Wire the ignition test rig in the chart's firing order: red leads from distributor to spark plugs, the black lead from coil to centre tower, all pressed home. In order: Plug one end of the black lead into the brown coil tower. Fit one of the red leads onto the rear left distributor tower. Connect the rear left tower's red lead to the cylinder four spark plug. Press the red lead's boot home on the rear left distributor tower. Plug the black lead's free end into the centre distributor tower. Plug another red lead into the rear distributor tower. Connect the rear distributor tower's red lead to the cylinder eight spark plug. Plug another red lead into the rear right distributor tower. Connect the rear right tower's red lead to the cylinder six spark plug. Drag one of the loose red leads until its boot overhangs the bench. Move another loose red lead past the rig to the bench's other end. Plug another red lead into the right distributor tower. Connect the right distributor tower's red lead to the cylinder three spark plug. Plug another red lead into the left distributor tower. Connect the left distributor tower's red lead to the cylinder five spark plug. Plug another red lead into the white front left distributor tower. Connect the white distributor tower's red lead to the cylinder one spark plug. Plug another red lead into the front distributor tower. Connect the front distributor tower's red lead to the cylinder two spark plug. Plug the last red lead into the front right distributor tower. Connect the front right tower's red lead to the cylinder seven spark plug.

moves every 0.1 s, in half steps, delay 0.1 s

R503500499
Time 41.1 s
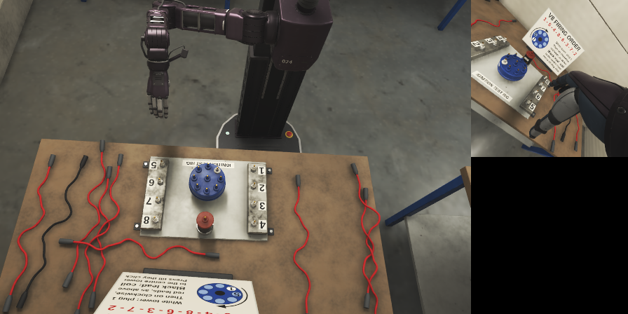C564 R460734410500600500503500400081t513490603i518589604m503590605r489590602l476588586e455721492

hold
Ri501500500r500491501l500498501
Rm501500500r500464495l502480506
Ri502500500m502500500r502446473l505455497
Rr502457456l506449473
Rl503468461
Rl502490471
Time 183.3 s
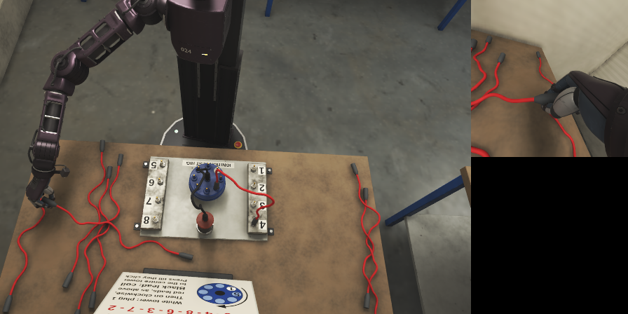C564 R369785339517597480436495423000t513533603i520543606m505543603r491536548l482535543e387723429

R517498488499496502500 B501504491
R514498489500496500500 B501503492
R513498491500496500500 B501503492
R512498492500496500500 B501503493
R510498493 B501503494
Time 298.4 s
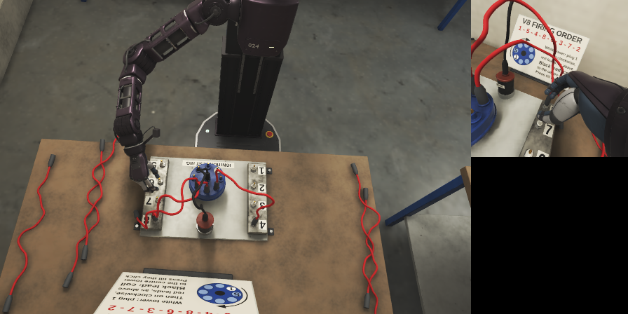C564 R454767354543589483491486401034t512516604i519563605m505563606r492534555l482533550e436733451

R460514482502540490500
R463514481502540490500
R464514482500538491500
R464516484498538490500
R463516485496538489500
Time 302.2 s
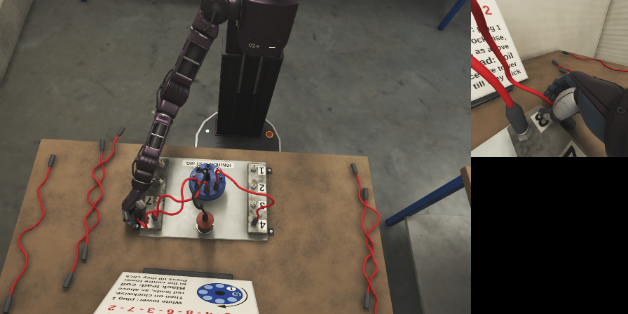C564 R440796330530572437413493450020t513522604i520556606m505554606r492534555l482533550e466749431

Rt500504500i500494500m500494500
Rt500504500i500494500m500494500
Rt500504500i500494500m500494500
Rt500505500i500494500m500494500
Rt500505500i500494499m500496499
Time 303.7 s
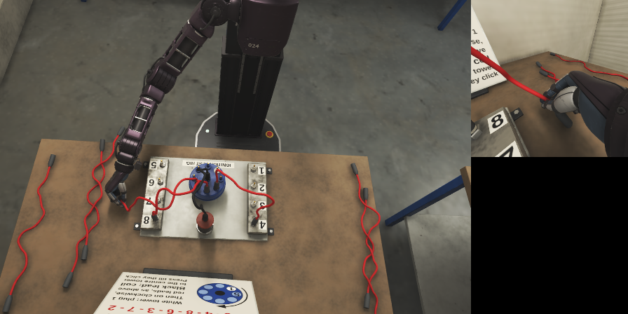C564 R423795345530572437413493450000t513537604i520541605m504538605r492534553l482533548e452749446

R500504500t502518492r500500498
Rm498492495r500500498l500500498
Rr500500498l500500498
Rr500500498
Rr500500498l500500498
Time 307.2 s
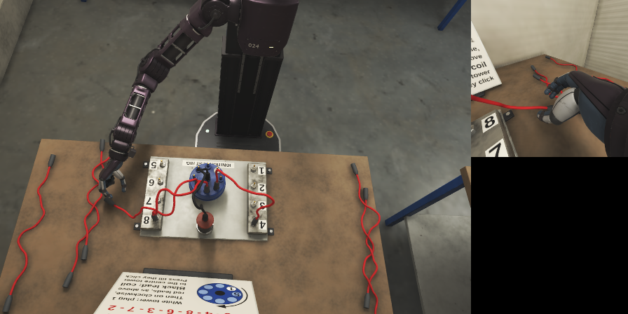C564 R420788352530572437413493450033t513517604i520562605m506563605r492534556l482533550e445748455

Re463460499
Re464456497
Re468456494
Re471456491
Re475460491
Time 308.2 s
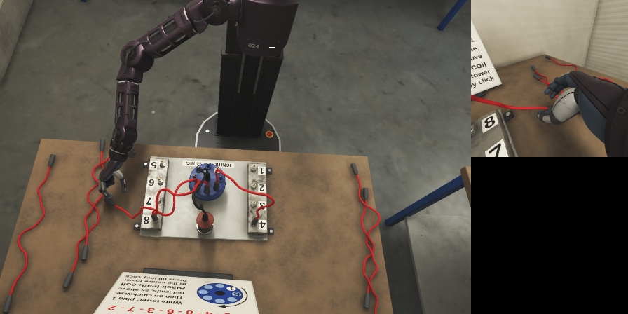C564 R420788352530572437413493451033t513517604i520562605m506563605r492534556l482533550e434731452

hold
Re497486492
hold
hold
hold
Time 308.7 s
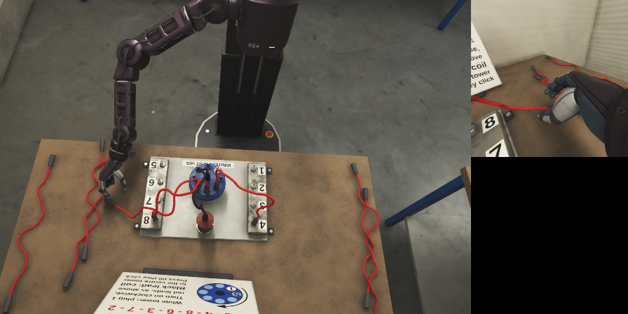C564 R420788352530572437413493450033t513517604i520562605m506563605r492534556l482533550e432726449

R502498501 B501497500
B505488500
B511476501
B517464501
B521456501
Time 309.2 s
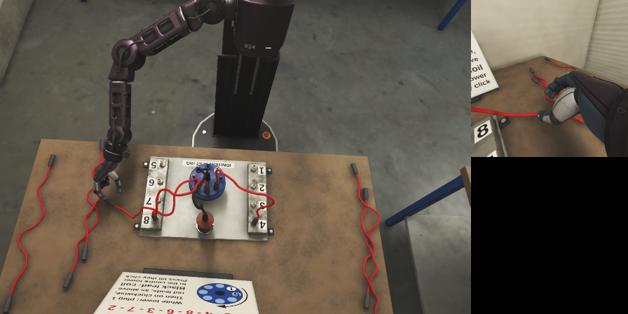C564 R414787349530572437414493450033t513517604i520562605m506563605r492534556l482533550e428726447

B523452501
B521455501
B517463501
B512474501
B506487500
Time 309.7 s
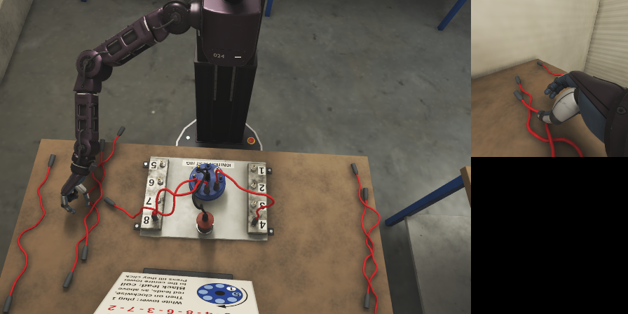C564 R389789337531572438414493450033t513517604i520562605m506563605r492534556l482533550e402726435

hold
hold
hold
hold
hold
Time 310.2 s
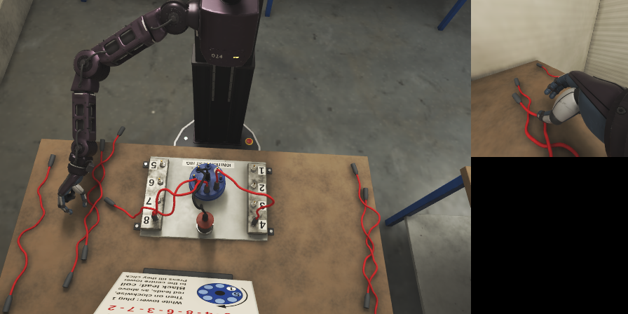C564 R389788337530572437414493450033t513517604i520562605m506563605r492534556l482533550e402726435

hold
hold
R514494502509498513500
R523492504520496524500
R529492504526494529500
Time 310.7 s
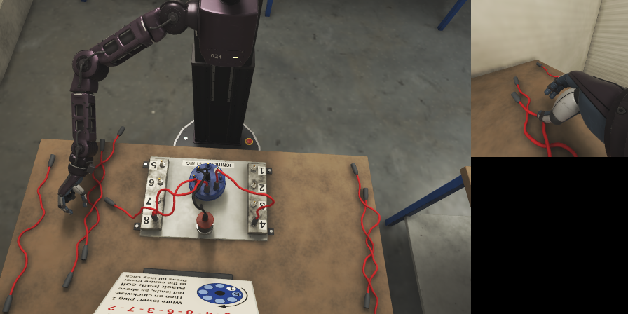C564 R391787338525577442415489448033t513517604i520562605m506563605r492534556l482533550e401723434

R527492503527492528500
R525492503527492528500
R525494503529492528500
R525494503530490527500
R523494502530490525500
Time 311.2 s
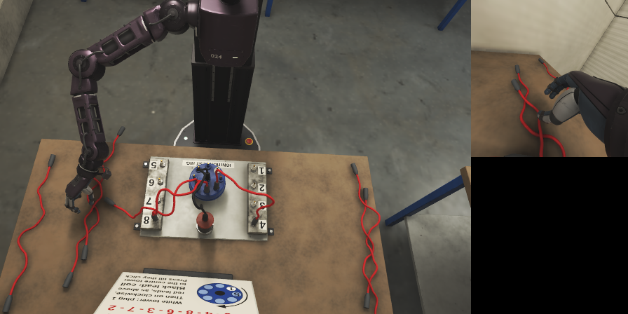C564 R396787339508593464422483439033t513517604i520562605m506563605r492534556l482533550e401719428

R523494502530490525500
R523494502531488523500
R523494502531488523500
R523496502532488521500e517490468
R522496501532488521500e519488463
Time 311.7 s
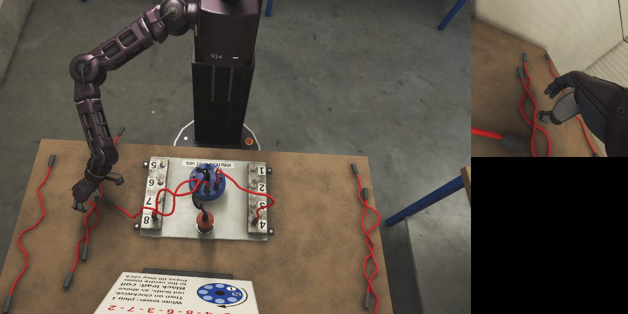C564 R401786340490599490432486428033t513517604i520562605m506563605r492534556l482533550e405717421

R522494501533488519500
R522494501533488519500
R523496502534488517500
R523498502534488517500
R523500502535488516500
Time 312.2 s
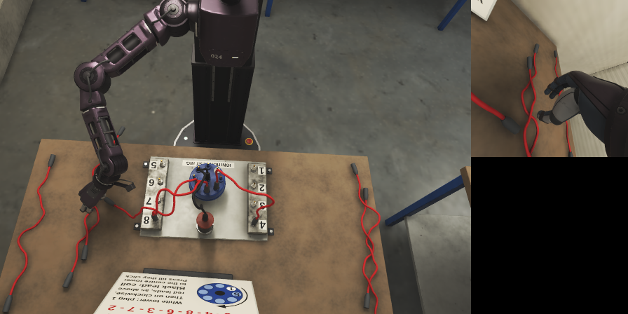C564 R405785341476596513441496419033t513517604i520562605m506563605r492534556l482533550e409715414

R521506503535486514500
R519512502535486514500
R514516502535486514500
R510520502536486512500
R510522502535486509500
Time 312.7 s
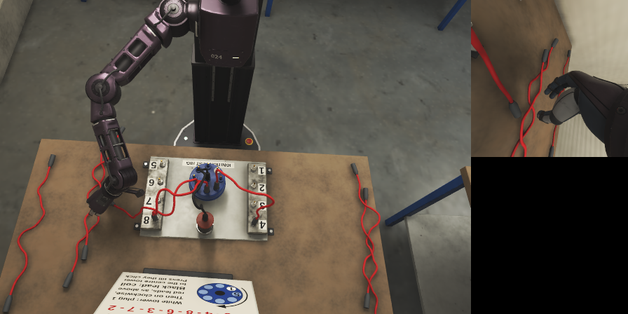C564 R409788342462584537450515415033t513517604i520562605m506563605r492534556l482533550e418717406

R510522502535488509500
R508516501524492506500
R505508502514494504500
R501502503
R498500504
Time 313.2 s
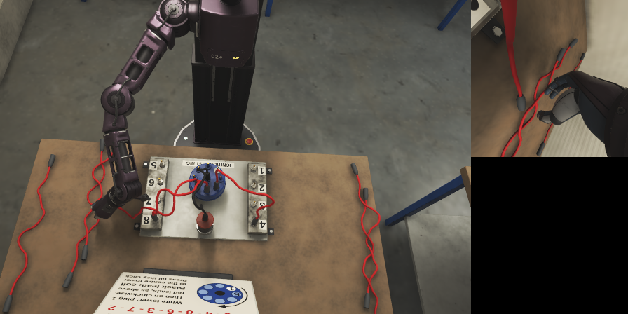C564 R410792343454572551456531416033t513517604i520562605m506563605r492534556l482533550e429720399

hold
hold
hold
R502520514501502498500
R504538526501504494500
R507546527501504494500
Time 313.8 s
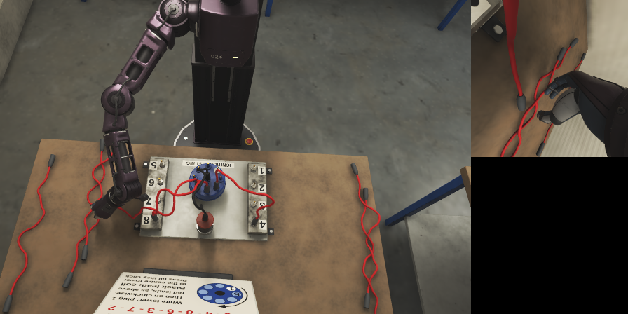C564 R409794344454573552456532416033t513517604i520562605m506563605r492534556l482533550e429722400

R509540519502504496500
R512532512501502498500
R514524508
R509514504
R505508504
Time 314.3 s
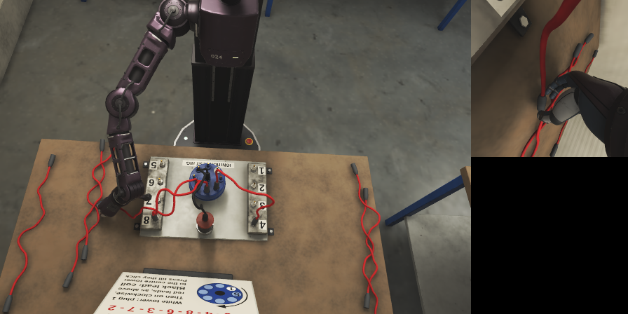C564 R412803348458573553455534417033t513517604i520562605m506563605r492534556l482533550e431727401

hold
R501500503
R499500502
hold
hold
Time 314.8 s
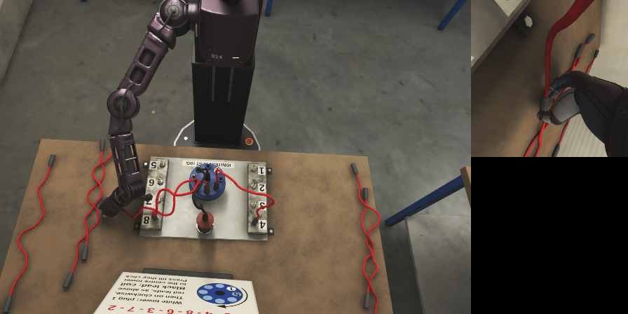C564 R411804348458574553455534417033t513517604i520561605m506563605r492534556l482533550e431727401

R501500503
Ri500502500
Rt501512500i498501500m498491500
Rt502516501i498492501m497492502
Rt501514500m498492502
Rm500490500
Rt500506499m500489498
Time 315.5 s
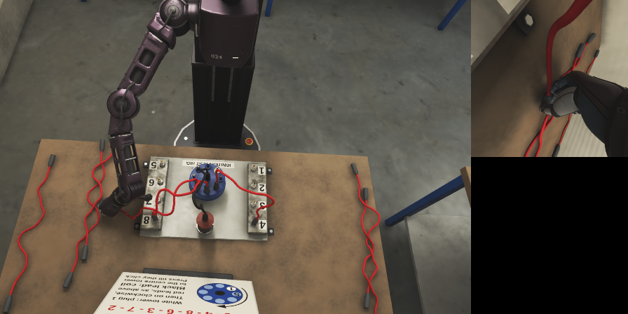C564 R411804348458574553455534417013t514529605i518556606m503555607r492534556l482533550e431727401

Rt500509498i500497500m501487497
Rt500514496i499496500m501489496
Rt499517494i499495500
Rt498518493
Rt497519492i500494499
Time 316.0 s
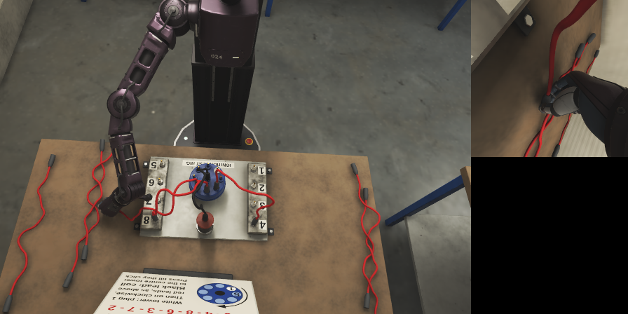C564 R411804348458574553455534417011t515530605i517555607m503552608r492534556l482533550e431727401

Rt496520491m500489495
hold
hold
hold
R501470503497498497500e472474503
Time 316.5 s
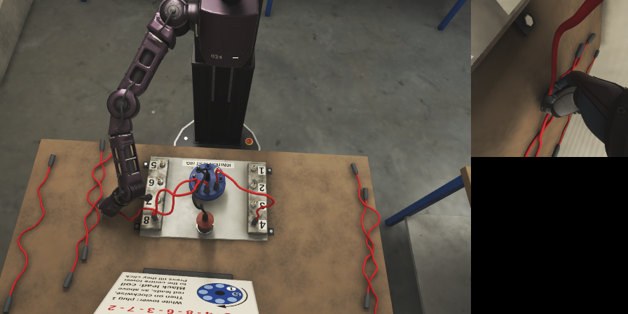C564 R411804348458574553455534417010t512532604i518555607m502553608r492534556l482533550e431727401

R501442503494498493500
R498422504487494485500
R499422506479492478500
R499422506475490473500
R499428506476490471500
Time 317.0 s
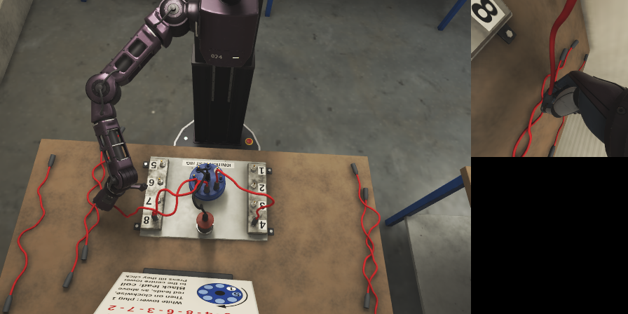C564 R411790348464583543463529412010t512532604i518555607m501553608r492534556l482533550e418717406

R498432505476490470500
R499436506476490470500
R508444512476490470500
R518454519476490470500
R529468528478490470500
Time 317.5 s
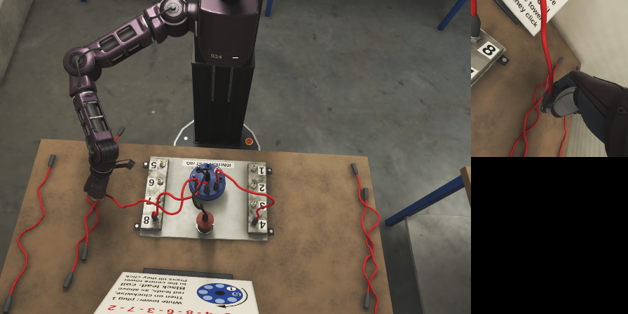C564 R413774349487597520478516404010t512532604i518555608m501553608r492534556l482533550e401708424

R537480534479492469500
R542490539479492469500
R542494539479490469500
R544498539479488469500
R544500538480488467500
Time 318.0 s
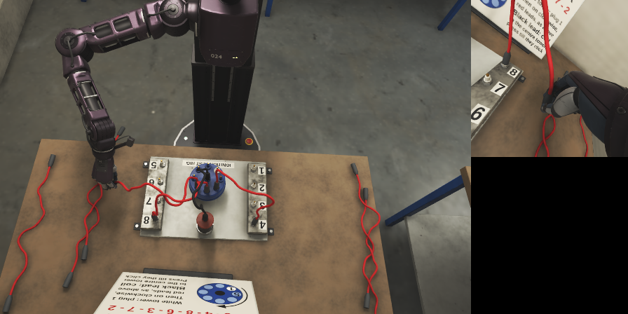C564 R422771357509600503488504401010t512532604i518555608m501553608r492534556l482533550e395706436

R549502537480490467500
R552502536482490468500
R559504535482488468500
R566504530484488468500
R580506521488492477500
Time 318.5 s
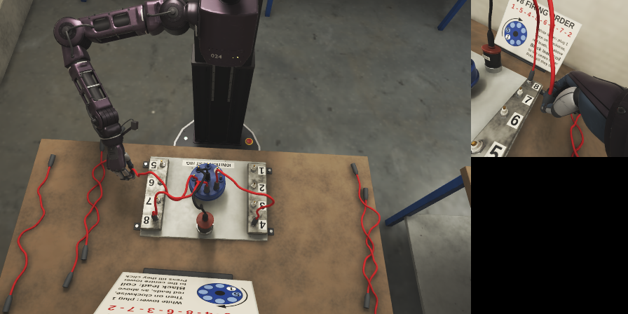C564 R435772365537592489497490401010t512532604i518555608m501553608r492534556l482533550e392705446

R588512514493494486500
R578526507
R556538503
R528532502
R511520500
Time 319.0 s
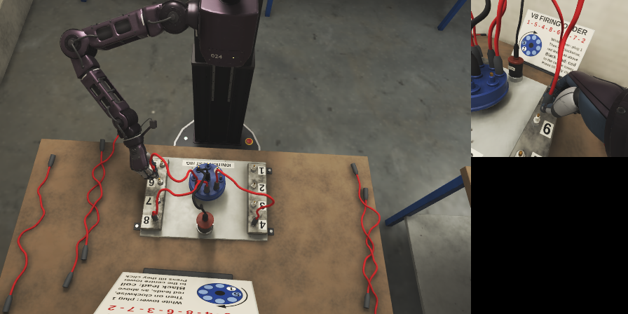C564 R453778368545588487500486401010t512532604i518555608m501553608r492534556l482533550e394713444

hold
R503502499
R501502498
hold
hold
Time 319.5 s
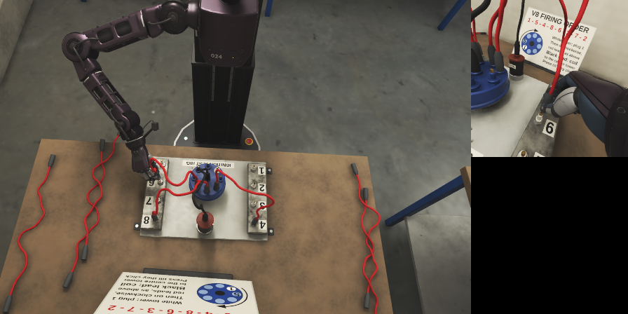C564 R453779367545588487499486401010t512532604i518555608m501553608r492534556l482533550e395715443

hold
hold
hold
R506510505497500501500e501502498
R510520507497502503500e504514502
R508524506496502505500e505520502
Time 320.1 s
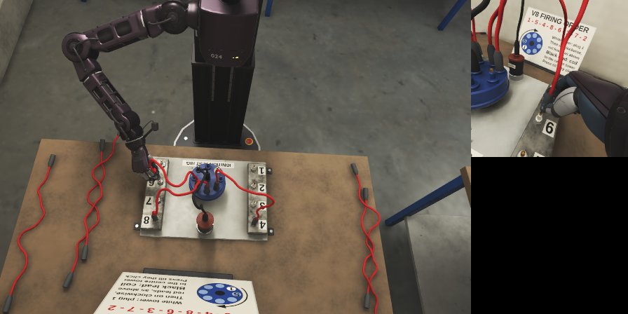C564 R453780368545588487499485401010t512532604i518555608m501553608r492534556l482533550e395715443

R505522504496500505500
R503518503
R504512502
R502508501
hold
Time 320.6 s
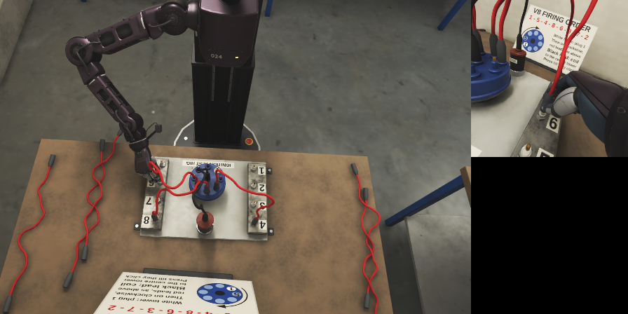C564 R454785369543589484499483401010t512532604i518555608m501553608r492534556l482533550e396719443

R502502501
R503502499
hold
hold
hold
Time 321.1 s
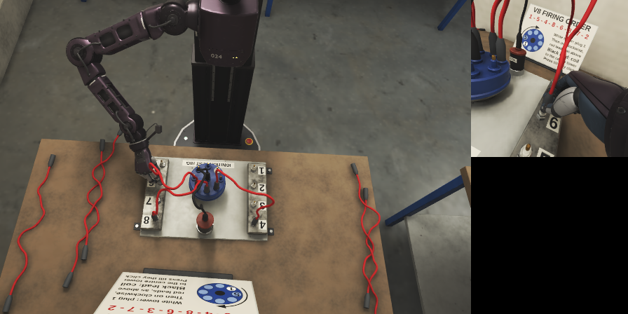C564 R454786368543589484499483401010t512532604i518556608m501553608r492534556l482533550e396720443

hold
R502502501
R502506501
R502514501
R504520502
R505526502
R506528501t496501500
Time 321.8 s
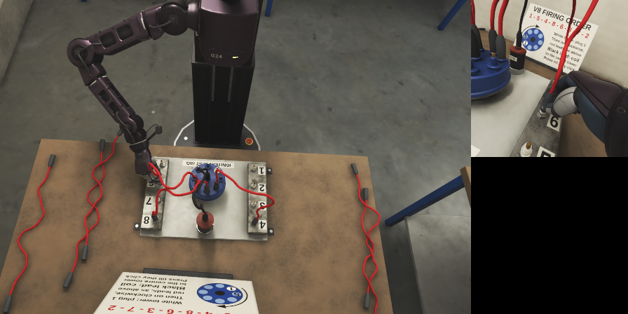C564 R454788368543589484499482402010t512533604i518556608m501554608r492534556l482533550e397722443

R506526501t495501501
hold
R505512502503500499500t496505499i499495499
Rt497511497
R504510506t498515495m501490497
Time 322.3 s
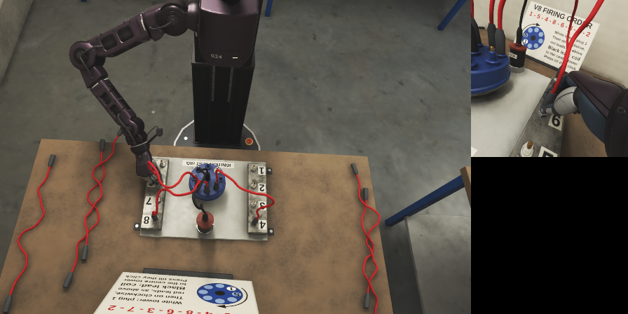C564 R454790368543589484499482402011t510528606i518553607m502552607r492534556l482533550e398723443

hold
R505506504
R504502502t497505497
R503498499t498508496
R503494499t499511494
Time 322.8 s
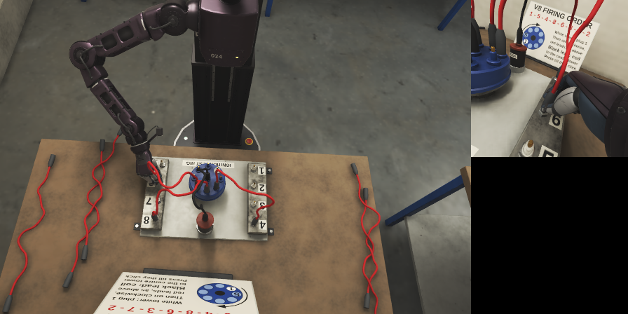C564 R454790368543589484499482402011t510530605i517554607m501552608r492534556l482533550e398723443

R504494502t500515493
R503494503t502520492
Rt503524491
hold
hold
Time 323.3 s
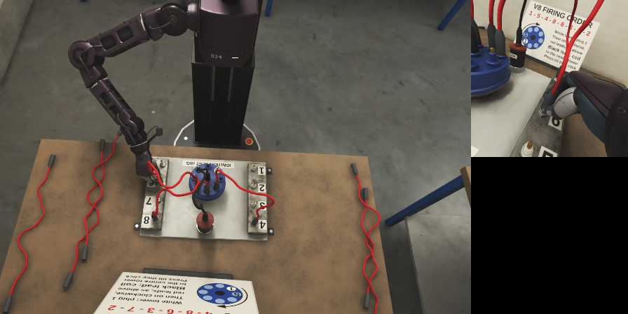C564 R454789368543589484499483401010t509530604i517554607m501552608r492534556l482533550e397723443

R503498499t500502500i500496499m502491497
R498496499t500501500i500498500m501497499
R469474501t500499500i500501500m500501500
R435454503t500499499i499504500m499504500
R412446506t500496499i499504499m498506500
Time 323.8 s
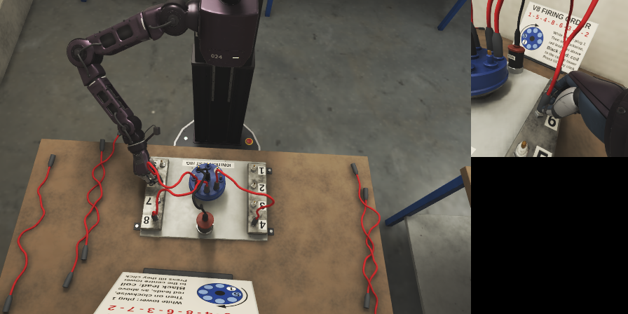C564 R448785368543589484499483401013t509529604i517556607m501553608r492534556l482533550e395717445

R410456510t502487500i500511498m501512498
R421464510t503489500i502507498m503508498
R437470509i503504499
R460480506t502497500i502499500m503500499
R481492503m503499499
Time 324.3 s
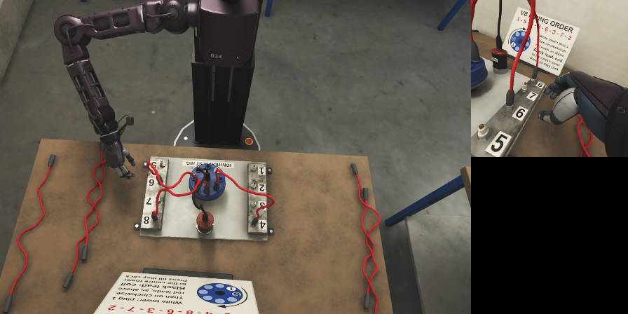C564 R431777370543589484499483402034t511517604i519564606m503563606r492534556l482533550e391705450

R496500500500500500500
R503502499i501499500
hold
hold
hold
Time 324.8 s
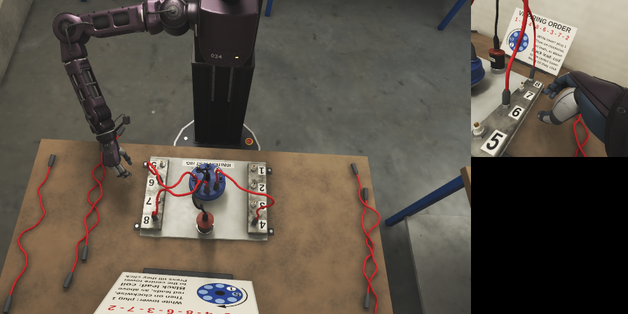C564 R429776370543589484499483402033t512517604i520562606m505562605r492534556l482533550e391703450

hold
hold
R503502499
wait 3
R503486519
R503472537
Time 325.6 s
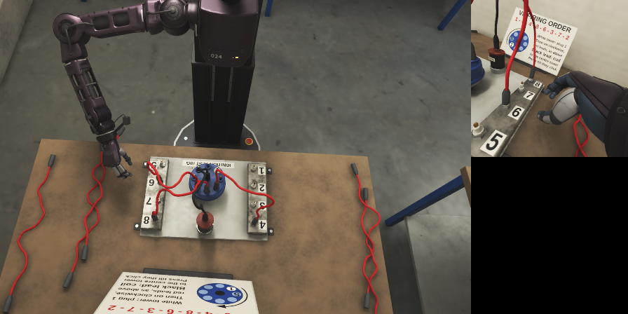C564 R429777370544589484499483402033t512517604i520562606m505562605r492534556l482533550e391702451

R505460553
R505454562
R504448570
R506444575
R507442578
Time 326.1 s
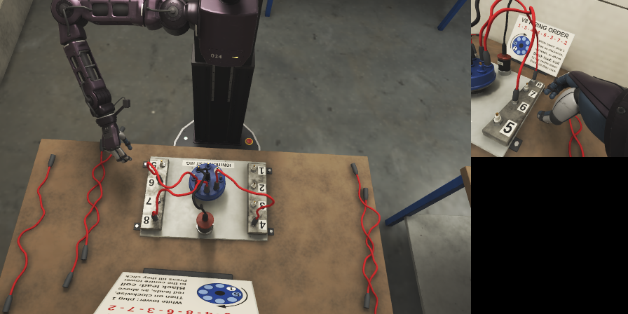C564 R429767382543589484499482402033t512517604i520562606m505562605r492534556l482533550e390695463

R506444573
R505464546
hold
hold
hold
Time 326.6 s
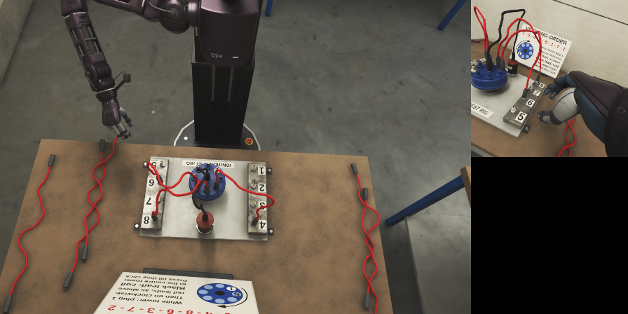C564 R430756396543589484499482402033t512517604i520562606m505562605r492534556l482533550e392683476

hold
hold
hold
B499503500
B498508500
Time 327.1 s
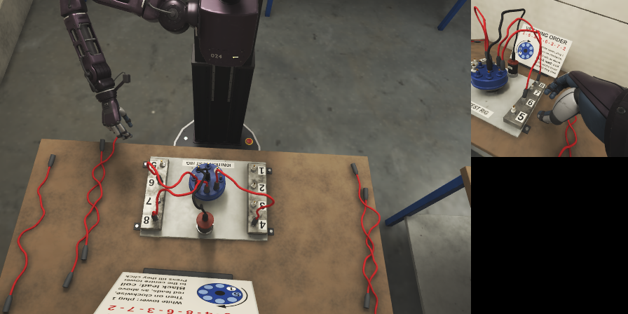C564 R430756396543589484499483402033t512517604i520562606m505562605r492534556l482533550e392683476

B497514500
B496520500
B494525500
B492530500
B491536500
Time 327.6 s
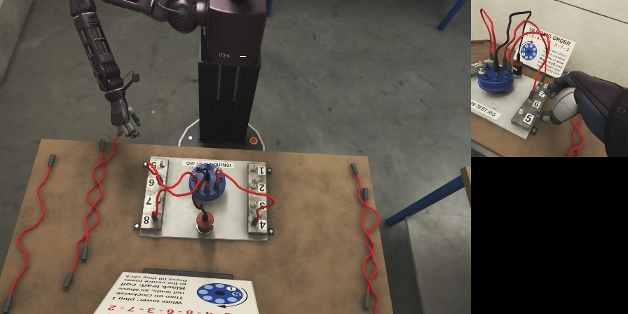C564 R438756397543589484499483402033t512517604i520562606m505562605r492534556l482533550e400683477

B491541500
B490546501
B488551501
B487555500
B486559500
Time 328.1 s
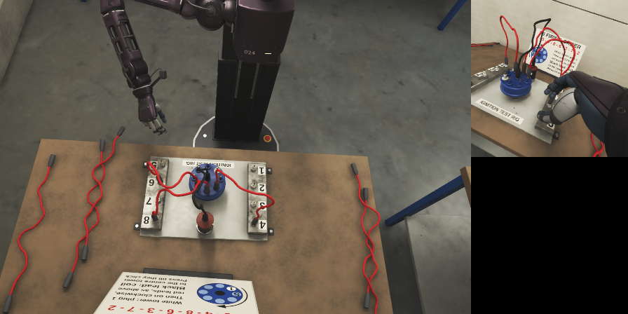C564 R460756402544589484499483402033t512517604i520562606m505562605r492534556l482533550e423683482

B485561500
B484565500
B484568500
B484569501
B483571501
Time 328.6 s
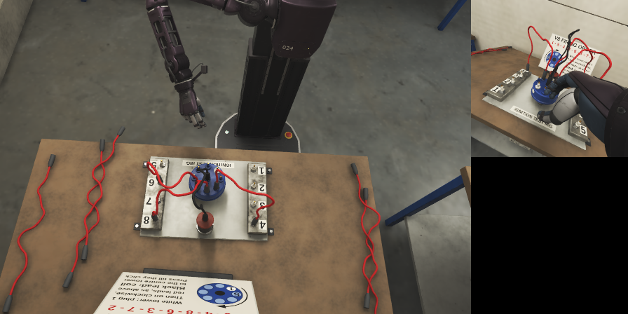C564 R494756410544589484499483402033t512517604i520562606m505562605r492534556l482533550e456683490

B483572500
B482575500
B482574500
B483573501
B483572501
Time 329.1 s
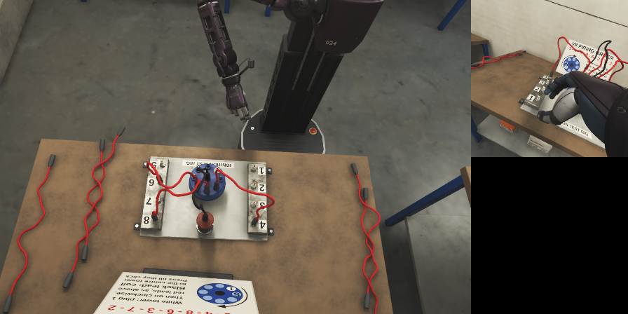C564 R537756420543589484499483402033t512517604i520562606m505562605r492534556l482533550e502683501

B483572500
B483571500
B484568500
B484567501
B485563501
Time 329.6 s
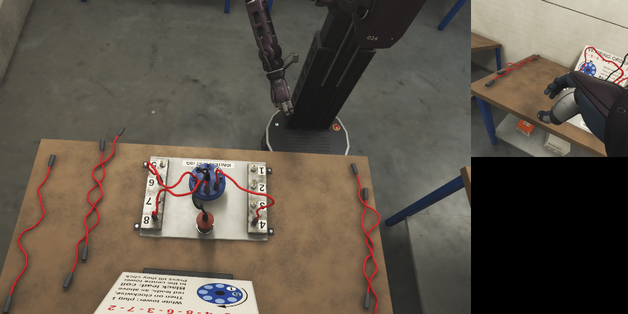C564 R571756428544589484500483402033t512517604i520562606m505562605r492534556l482533550e533683508

B486559500
B487556500
B488552500
B489548500
B490544500
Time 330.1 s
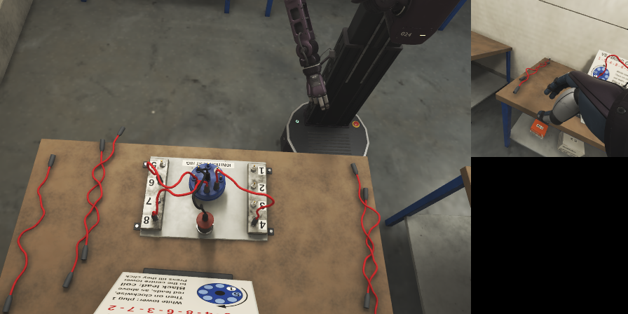C564 R605756436544589484500483402033t512517604i520562606m505562605r492534556l482533550e569683516

B491538501
B492533501
B493527500
B495522500
B496517500
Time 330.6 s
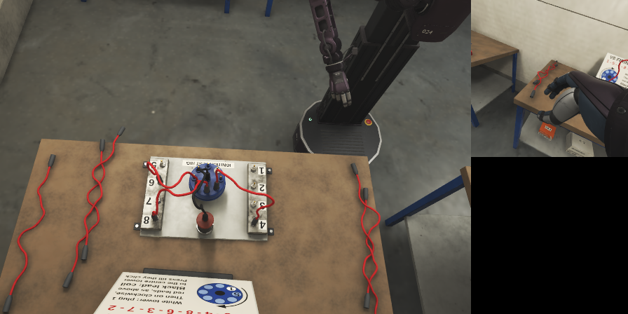C564 R623756440544589484500483402033t512517604i520562606m505562605r492534556l482533550e585683520

R503500499 B498511500
hold
hold
hold
R513512471498488510500
